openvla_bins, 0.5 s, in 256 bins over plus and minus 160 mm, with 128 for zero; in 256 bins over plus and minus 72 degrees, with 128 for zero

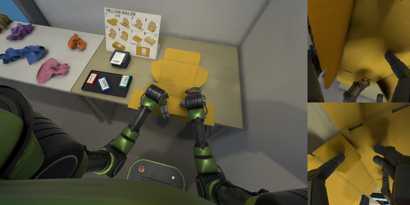R 201 -20 874, -11 17 98, -56 80 -20, 54, tips 0 -36 146, 12 36 147, -12 35 146. L 78 40 867, 32 60 73, -1 -77 64, 101, tips 0 60 145, 12 -58 146, -12 -58 146. Base. Camera 806, 0 -49 -87

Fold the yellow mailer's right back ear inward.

139 132 111 123 119 132 110 128 128 128 128 128 128 128 128 128 128 128 128 128 128 128 202 128 128 128 128 128 128 128 129 128 128 128 128
